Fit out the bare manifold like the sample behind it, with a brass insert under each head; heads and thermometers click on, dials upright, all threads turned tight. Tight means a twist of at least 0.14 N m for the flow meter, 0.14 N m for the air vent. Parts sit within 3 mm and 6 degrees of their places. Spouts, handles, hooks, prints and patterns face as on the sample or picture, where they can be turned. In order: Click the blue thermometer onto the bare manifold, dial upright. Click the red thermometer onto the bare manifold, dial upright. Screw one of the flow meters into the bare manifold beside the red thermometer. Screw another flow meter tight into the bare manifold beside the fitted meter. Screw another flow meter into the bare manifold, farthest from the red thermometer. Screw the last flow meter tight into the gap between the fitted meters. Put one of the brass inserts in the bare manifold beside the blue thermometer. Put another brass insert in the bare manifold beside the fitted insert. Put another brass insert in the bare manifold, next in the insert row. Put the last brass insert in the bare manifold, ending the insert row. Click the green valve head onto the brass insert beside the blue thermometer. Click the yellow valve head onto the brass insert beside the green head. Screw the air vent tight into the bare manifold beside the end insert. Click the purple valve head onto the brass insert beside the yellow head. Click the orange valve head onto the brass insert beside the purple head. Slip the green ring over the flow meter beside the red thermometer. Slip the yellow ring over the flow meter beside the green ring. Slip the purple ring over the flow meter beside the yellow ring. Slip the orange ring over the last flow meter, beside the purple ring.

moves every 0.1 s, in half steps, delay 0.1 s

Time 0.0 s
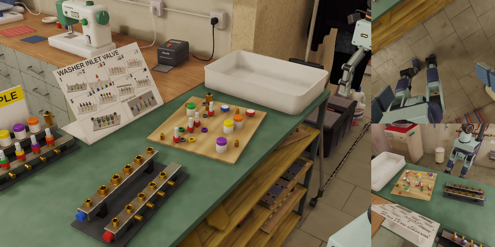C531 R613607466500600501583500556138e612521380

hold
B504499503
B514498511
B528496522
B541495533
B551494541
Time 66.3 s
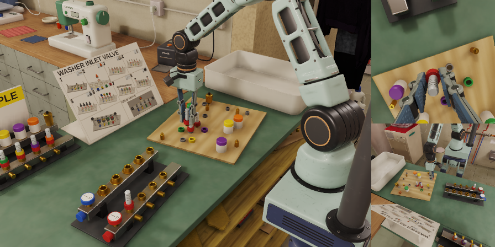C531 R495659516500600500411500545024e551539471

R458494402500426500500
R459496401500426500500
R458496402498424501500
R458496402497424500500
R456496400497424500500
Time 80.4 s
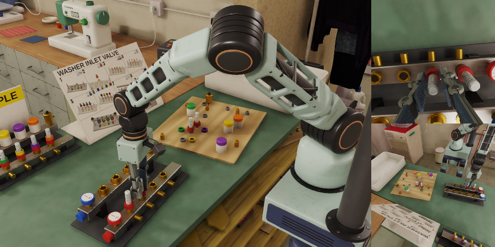C531 R462674443500600500466500406035e519553400

hold
R500500500500492500500
R500500500500452500500
R501500502500408500500
R500500500500386500500
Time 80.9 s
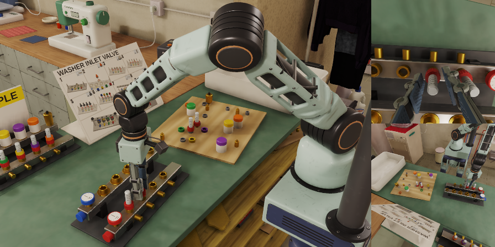C531 R462674443500600500489500401037e519552401

R500500500499384498500
R500500500499384498500
R500498500498384501500
R500498500498384501500e506486534
R500500500500384500500
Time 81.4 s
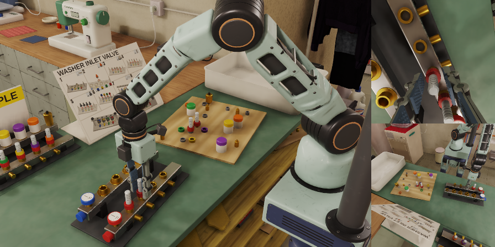C531 R462674443500600500584500446036e521546412

R500502500500386500500
R500500500497384500500
R501498502497384500500
R500500500500384500500
R500500500500384500500
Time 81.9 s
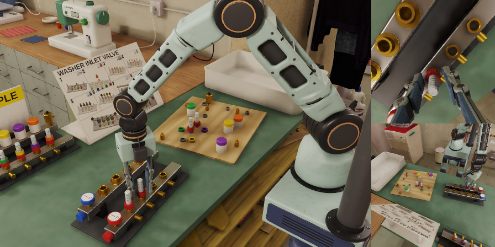C531 R462674443500600500587500549036e523543422

R500500500499384498500
R500500500497384500500
R500500500497384500500
R500500500498384501500
R500500500498384501500
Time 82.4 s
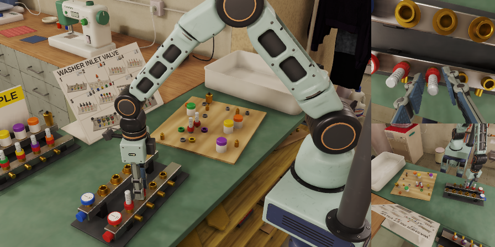C531 R462674443500600500485500599036e524542435

R500500500500384500500e504502529
R500500500500382500500
R500500500500384500500
R501500502499384498500
R500500500499384498500
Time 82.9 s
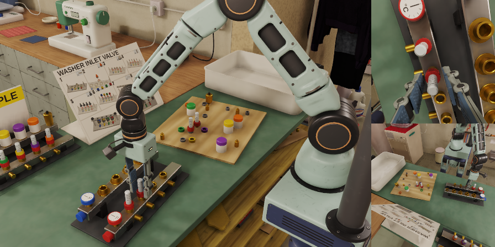C531 R462674443500600500409500542036e526543442

R500500500497382500500
R500500500498384501500
R500500500498386501500
R500502500500384500500
R500502500500390500500e503510531
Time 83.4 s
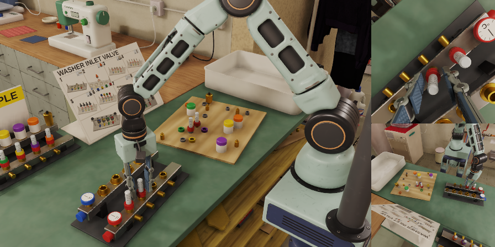C531 R462674443500600500422500438037e527545453

R500500500498434501500
hold
hold
R500500500499500498500
hold
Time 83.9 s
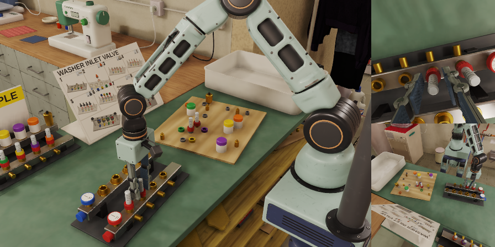C531 R462674443500600500453500412037e528546458

R500500500
R500500500501500502464
hold
hold
hold
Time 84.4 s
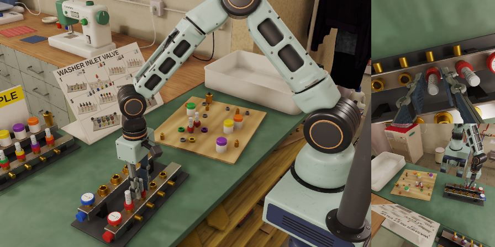C531 R462674443500600500453500412026e528546458

hold
hold
R500500500499510498500
R500500500499550498500
R500500500502592499500
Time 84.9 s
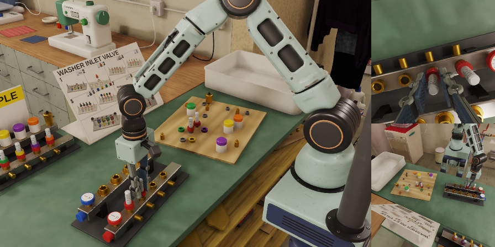C531 R462674443500600500446500416024e528546457

R500500500502614499500
R500500500502616499500
R500500500502616499500
R500500500502618499500
R500500500503618497500
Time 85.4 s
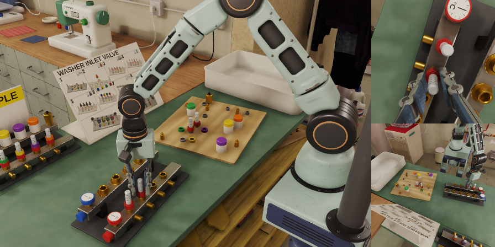C531 R463674443499600499400499505024e527544448

R500500500503618497500
R500500500502616499500
R500500500500618500500
R500500500502616499500e492500457
R500500500502618499500
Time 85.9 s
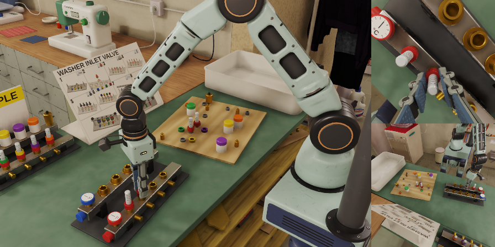C531 R463674443500600500460500592024e525542438

R500500500500616500500
R500500500500618500500
R498500501502616499500
R498500501502616499500
R498500501502616499500
